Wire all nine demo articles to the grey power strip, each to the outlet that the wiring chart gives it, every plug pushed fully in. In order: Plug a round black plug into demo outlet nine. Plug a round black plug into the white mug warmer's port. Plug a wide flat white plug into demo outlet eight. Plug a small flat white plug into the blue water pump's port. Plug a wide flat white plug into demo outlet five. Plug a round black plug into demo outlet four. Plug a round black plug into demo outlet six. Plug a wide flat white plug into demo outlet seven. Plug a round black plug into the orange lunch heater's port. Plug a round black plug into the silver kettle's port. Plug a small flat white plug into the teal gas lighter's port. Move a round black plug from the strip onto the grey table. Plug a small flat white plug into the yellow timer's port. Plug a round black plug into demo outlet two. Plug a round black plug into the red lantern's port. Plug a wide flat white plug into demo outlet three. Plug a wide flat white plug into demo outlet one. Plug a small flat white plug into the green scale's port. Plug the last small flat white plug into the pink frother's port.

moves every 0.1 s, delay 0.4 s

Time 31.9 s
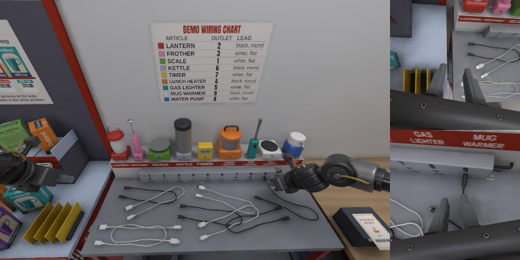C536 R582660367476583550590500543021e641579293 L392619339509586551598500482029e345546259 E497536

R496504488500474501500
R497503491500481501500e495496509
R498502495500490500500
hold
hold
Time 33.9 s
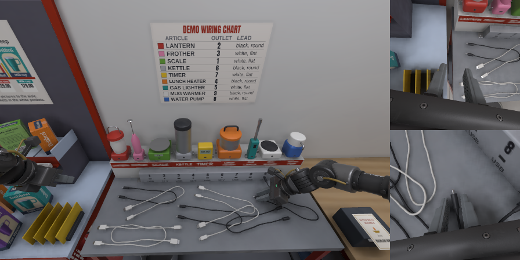C536 R569676360446582520535500594021e634584300 L392619339509586551598500482029e345546259 E497536

hold
hold
hold
hold
hold
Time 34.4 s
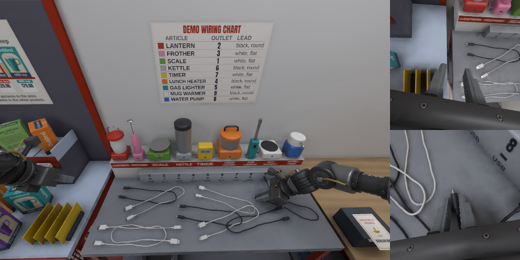C536 R569676360446582520535500594016e634585300 L392619338509586551598500482029e345546259 E497536

hold
R500489500
R501476501500502500500
R505457502500507500500
R509446501500514500500
R516445502500523500500
R521452504500531501500
R523463509500534501500
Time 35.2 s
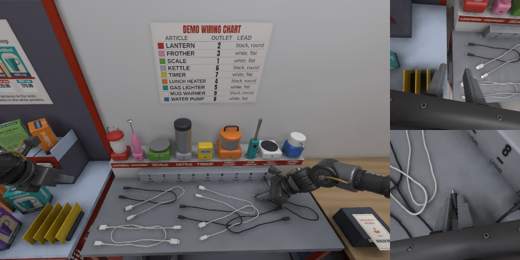C536 R570672360447582521536500593010e635583299 L392619338509586551598500482029e345546258 E497536

R522471514500535500500e507486492
R521480519499535500500
R520485522500536500500
R519491524500535500500
R517494523500533499500
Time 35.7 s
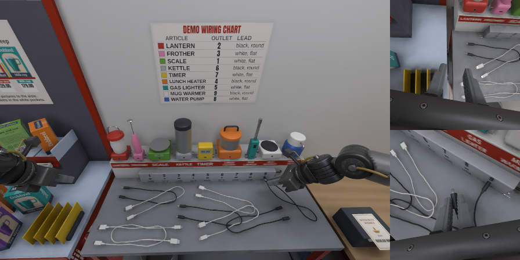C536 R578648362459582541570500571010e645573289 L392619339509586551598500482029e345546259 E497536

R514497520500526499500
R510498514500518499500
R505500507500510500500
R502500502
hold
